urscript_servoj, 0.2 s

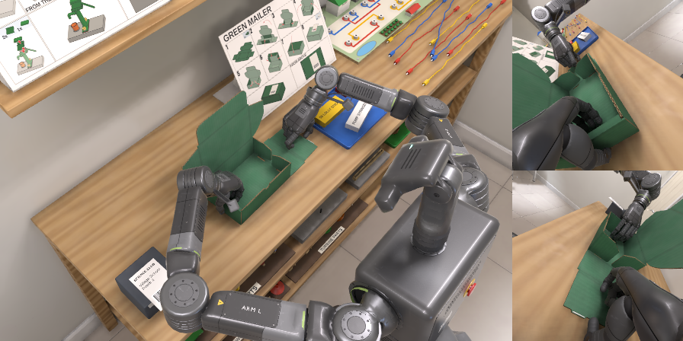R joints 75 48 -59 77 109 -80 -65, 544 -238 819, 0 8 -100, 5 100 8, 29, tips 16 16 107, 16 77 108, 6 43 74, -10 40 66, -21 39 60. L joints 99 35 -92 85 112 -60 -42, 536 73 839, 0 4 -100, -7 100 4, 42, tips 15 -18 125, 21 -75 126, 4 -75 125, -13 -75 122, -28 -78 109. Torso joints 184. Base. Camera -11 593 2018, 39 -45 -81, -74 -67 2
servoj([1.3120, 0.8444, -1.0353, 1.3433, 1.9036, -1.3942, -1.1334]) # right
rq_move(177) # right
set_thumb([0.016, 0.016, 0.107]) # right
set_index([0.016, 0.077, 0.108]) # right
set_middle([0.006, 0.043, 0.074]) # right
set_ring([-0.010, 0.040, 0.066]) # right
set_little([-0.021, 0.039, 0.060]) # right
servoj([1.7208, 0.6067, -1.6068, 1.4916, 1.9541, -1.0421, -0.7330]) # left
rq_move(142) # left
set_thumb([0.015, -0.018, 0.125]) # left
set_index([0.021, -0.075, 0.126]) # left
set_middle([0.004, -0.075, 0.125]) # left
set_ring([-0.013, -0.075, 0.122]) # left
set_little([-0.028, -0.078, 0.109]) # left
set_torso([0.184])
set_base([0.000, 0.000, 0.0000])

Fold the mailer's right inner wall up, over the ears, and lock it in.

servoj([1.3236, 0.8397, -1.0322, 1.3491, 1.9071, -1.4014, -1.1181]) # right
rq_move(183) # right
set_thumb([0.016, 0.017, 0.106]) # right
set_middle([0.006, 0.043, 0.075]) # right
servoj([1.7150, 0.5967, -1.6279, 1.4894, 1.9320, -1.0415, -0.7244]) # left
rq_move(136) # left
set_thumb([0.015, -0.021, 0.124]) # left
set_index([0.021, -0.085, 0.126]) # left
set_ring([-0.012, -0.076, 0.122]) # left
set_torso([0.183])
set_base([0.000, 0.000, 0.0004])
